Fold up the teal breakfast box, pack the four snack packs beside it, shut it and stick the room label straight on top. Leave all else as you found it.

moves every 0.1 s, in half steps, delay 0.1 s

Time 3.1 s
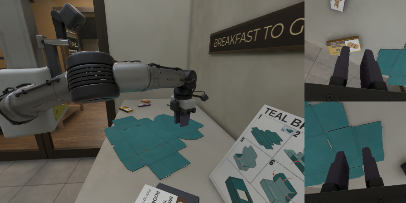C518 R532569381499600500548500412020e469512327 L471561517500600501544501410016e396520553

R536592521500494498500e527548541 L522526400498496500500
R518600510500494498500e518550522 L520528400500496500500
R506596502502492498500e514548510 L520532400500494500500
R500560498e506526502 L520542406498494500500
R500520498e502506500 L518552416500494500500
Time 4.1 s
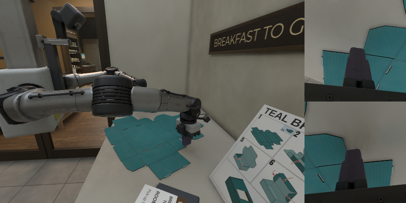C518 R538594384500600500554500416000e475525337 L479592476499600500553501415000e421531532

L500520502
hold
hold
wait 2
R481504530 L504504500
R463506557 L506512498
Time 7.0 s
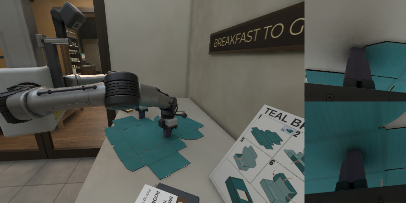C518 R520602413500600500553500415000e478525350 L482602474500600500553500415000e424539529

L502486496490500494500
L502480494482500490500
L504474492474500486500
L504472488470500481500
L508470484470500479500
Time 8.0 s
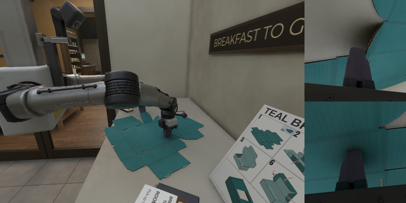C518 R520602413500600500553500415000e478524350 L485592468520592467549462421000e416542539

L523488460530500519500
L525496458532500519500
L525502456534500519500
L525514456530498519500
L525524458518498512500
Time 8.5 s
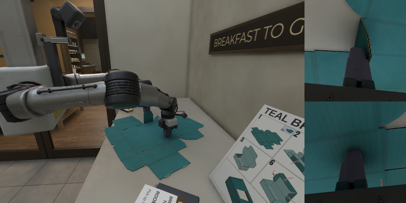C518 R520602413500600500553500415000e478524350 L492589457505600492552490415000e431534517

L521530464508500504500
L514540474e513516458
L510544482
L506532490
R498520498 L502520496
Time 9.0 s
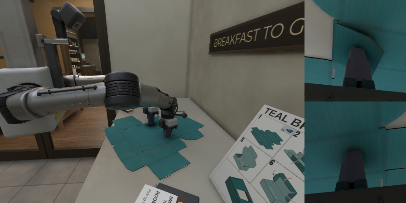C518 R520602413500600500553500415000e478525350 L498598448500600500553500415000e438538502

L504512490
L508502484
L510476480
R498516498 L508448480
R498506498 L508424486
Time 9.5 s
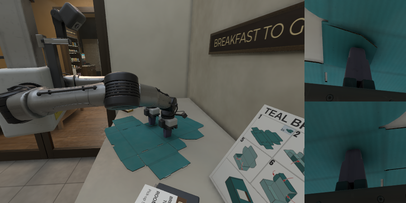C518 R520602413500600500553500415000e478525350 L500598445500600500553500415000e439539498

R502494494 L510426484
R515484472e496488486 L508480484e504484482
R533480445e495488472 L504540492
R545490427 L500570500
R550498419 L496568504
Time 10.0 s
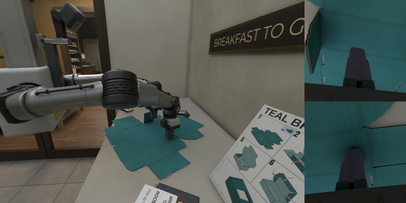C518 R523599407500600500553500415000e478523346 L502590441500600500553500415000e440534493

R552502417 L498550504
R552504419e494510474 L500530502
R539510437e496512482 L502520500
R525514460e500512492 L500516500
R510518482e502514498 L498516500
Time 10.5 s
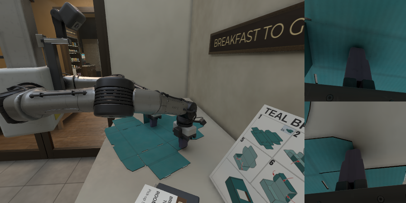C518 R536599386500600500553500415000e476527338 L502601442500600500553500415000e440542493

R502516496e502508502 L498518502
R498510500e502506502 L498520502
hold
hold
hold
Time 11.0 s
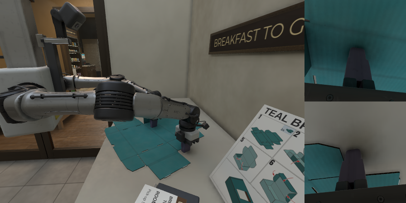C518 R538602384500600500553500415000e476529337 L502602442500600500553500415000e440542493

R496502506 L498520500
R492502510 L498520498
R492502512
R494502508
R496502506
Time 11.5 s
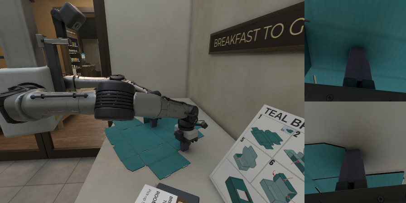C518 R537602386500600500553500415000e476529338 L502602442500600500553500415000e440542493

hold
R496498504
R496494504502500502500
R494486506508500506500
R494482506518500510500
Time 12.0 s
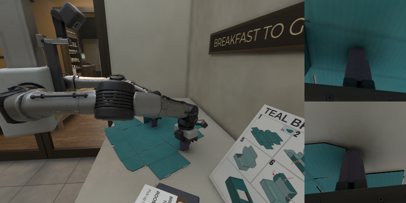C518 R537601386500600501553501415000e476528338 L502602442500600500553500415000e440542493

R492478508526500516500
R490474512530500519500
R488474516530500519500
R486476522530498519500
R479478530524498516500e498502498
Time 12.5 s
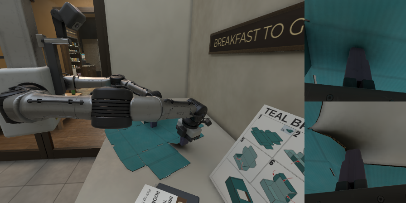C518 R535594388486596524551528418000e475531334 L502602442500600500553501415000e440542493

R475482536516500510500
R471490543498500500500
R471490539480500488500
R473490540470500481500
R471496541468500481500
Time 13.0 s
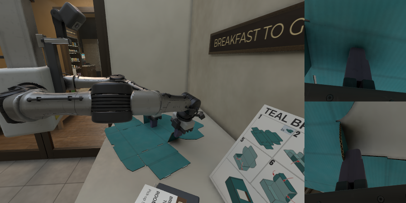C518 R529590397486596523551527418000e475528334 L502602442500600500553500415000e440542493

R471502543468500481500
R469514545470500481500e507466552
R471526543482500490500e507484546
R475530538e507502534
R480540526
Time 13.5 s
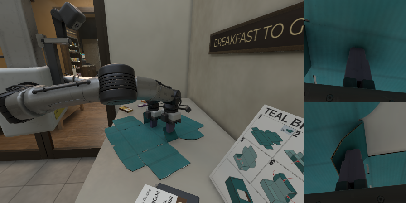C518 R522592409500600500552500415000e477519346 L502602442500600500553500415000e440542493

R484542520
R492534510 L498520500
R498516500
R510470480
R521436458 L498516500
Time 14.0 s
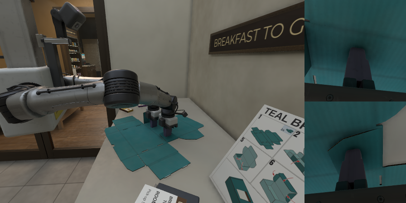C518 R520599412500600500553500415000e478523349 L502602442500600500553500415000e440542493

R531442431e485472454 L498502500
R528472412e483484444 L490484498
R484492418e477492426 L456472487
R435502437e470504407 L420470479
R405510452e466508409 L396480482
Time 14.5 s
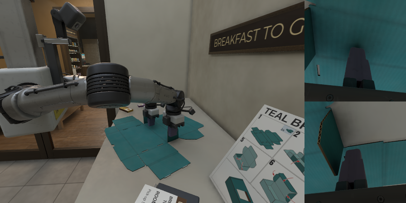C518 R522589393500600500553500415000e474518335 L496598440500600500553500415000e439539496

R397512462 L390488492e483474554
R397514472 L394496506e479482558
R396516482 L396502518e475488562
R392520488e475520454 L396504522e475490558
R390522490e479530458 L392504522e473492550
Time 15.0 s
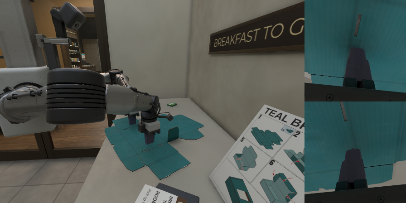C518 R494592385500600500553500415000e465519315 L467596440501600500553500415000e434533512

R392522490e481526464 L392506522e473494550
R400520490 L394508522e475496546
R436524493 L396506522
R474530496 L402506520
R494526498 L438516513
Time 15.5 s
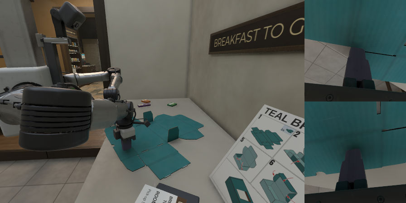C518 R470599383500600500553500415000e460524307 L438597446501600500553500415000e427532524

R498518498 L476526504
L494526498
R502504498 L498518496
L498510498
hold
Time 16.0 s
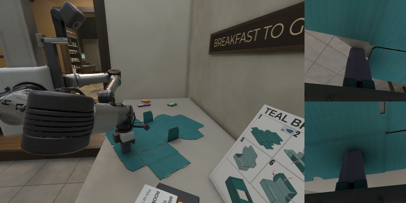C518 R470602383500600500553501415000e460526307 L433602447500600500553500415000e426536526

hold
R500508500 L504502494
R500514500 L508502486
R500518502 L510502484
R500520502 L506502488
L502502496
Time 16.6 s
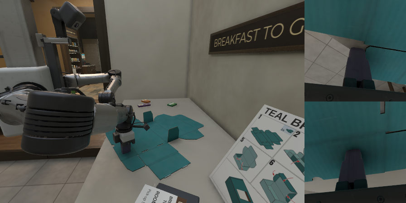C518 R470602383500600500553500415000e460527307 L434602445500600500553500415000e428536524

L502500496
L502498496
R500520504500500500500 L502494496496500498500
L504486496490500494500
L504478494482500490500
L506474490474500484500
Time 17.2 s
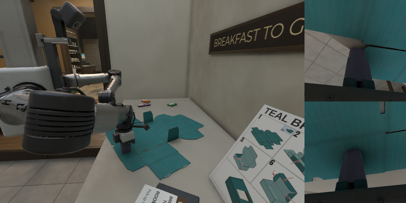C518 R470602383500600500553500415000e460527307 L434601444501600498553498415000e427536524

L508472488468500481500e471502539
L510470484468500481500
L514472478470500481500
L519476472474500484500
L523478464482500490500
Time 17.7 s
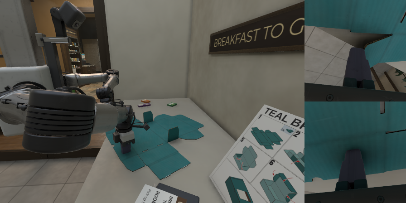C518 R470602383500600499553499415000e461526307 L435594442516595475550470419000e420537534

L525484460502500502500
L525486462520500512500
L525490462528500519500
L525494460532500519500
L527504458532500519500
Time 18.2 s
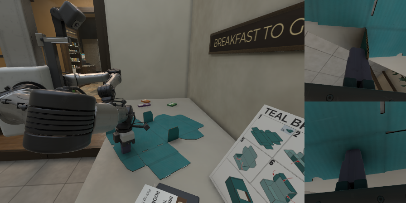C518 R470602383500600500553500415000e461526307 L442589431512597480551476417000e429533522

L527514458530500519500
L525522462520500512500
L523530466e517508448
L516538474
L512540482
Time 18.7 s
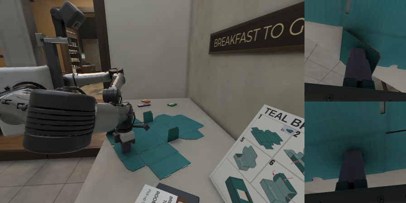C518 R470602383500600500553500415000e461527307 L449593420499600500553501415000e438531500

R500520502 L506532492
L500522498
R500518500 L498512490
L498502478
L498476474
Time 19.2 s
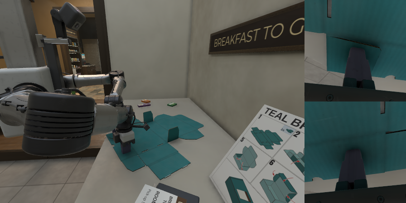C518 R470602383500600500553500415000e460527307 L451600417500600501553501415000e439535495

L500450476498500500500
R500506500 L510424484
R504494496 L512426484
R519484472 L508478486
R533482447 L502540494
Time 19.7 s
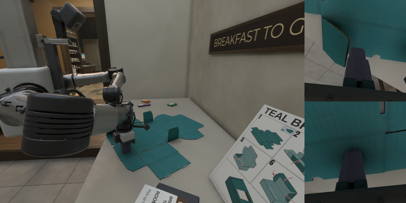C518 R470601382500600500553500415000e460527306 L452586411500600500553500415000e440528491

R543490427e451522443 L498570498e504532496
R550496419 L496568502
R554502415 L498550504
R552504419 L500532502
R539510437 L502518500
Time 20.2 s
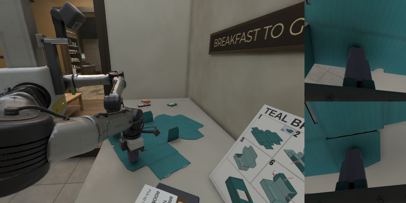C518 R482599363500600500553501415000e447531292 L452599411500600500553500415000e440535490

R527518460 L500516500
R512518482 L498516502
R504516496 L498518502
L498520502
R498504500
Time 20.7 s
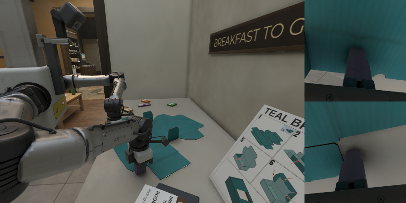C518 R489602353500600500553500415000e443534289 L453602411500600500553500415000e441537489

hold
hold
R494502506 L500520500
R490502512
R488502512
R492502510
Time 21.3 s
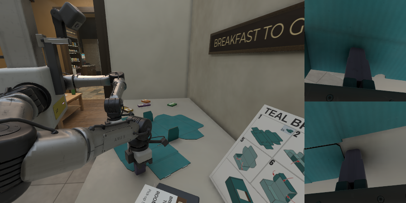C518 R488602354500600500553500415000e444534289 L453602411500600500553500415000e441537489

hold
R496500504
R496498504
R496494504
R496486506510500506500
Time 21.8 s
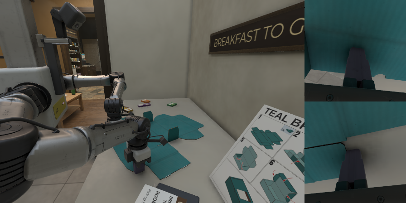C518 R487602355500600500552500415000e444534290 L453602411500600500553500415000e441537489

R496480506518500510500
R494476510526500516500
R492474512530500519500
R488474516532500519500
R486474522530500517500
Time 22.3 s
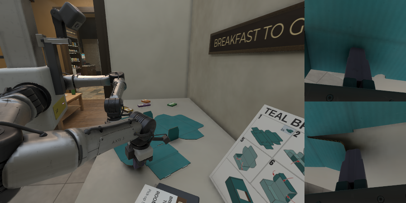C518 R486596356488597519551522417000e441534287 L453602411500600500553501415000e441537489

R481478530524498514500
R475480538516498510500e502492502
R473484542498500500500e512486508
R475486540480500488500e522480516
R473492540470500481500
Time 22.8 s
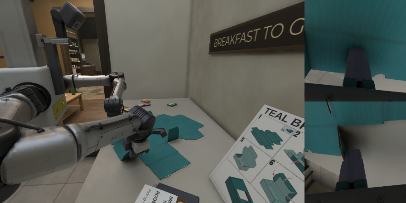C518 R481590365482594528550533420000e440533287 L453602411500600500553500415000e441537489

R473496541468500479500
R471502543468500479500
R469514545472500481500
R471528543482500490500
R475532536
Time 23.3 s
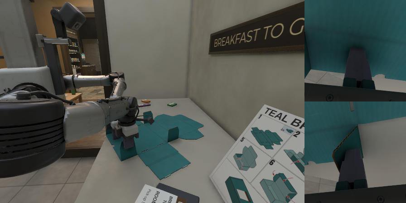C518 R474591377500600501553501415000e452527297 L453602411500600500553500415000e441537489

R479538528
R484542520e522506524
R492532510
R498514502 L500518502
R506480490
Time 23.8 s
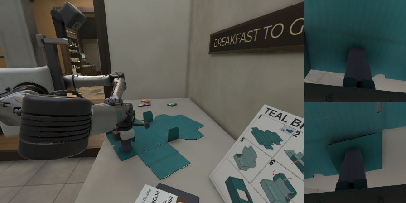C518 R470600382500600500553500415000e459528305 L453602411500600500553500415000e441537489

R512450476 L498516502
R521450460 L498500502
R527466446 L502484504
R531480439 L524466508
R531488441 L546460511
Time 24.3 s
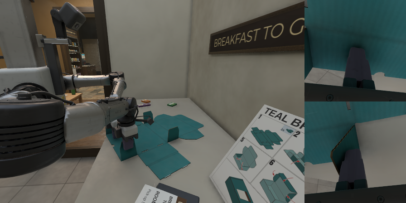C518 R475590372500600500553500415000e452527298 L453599411500600500553500415000e440536490

R521496462 L538474509
R508500486
hold
hold
hold
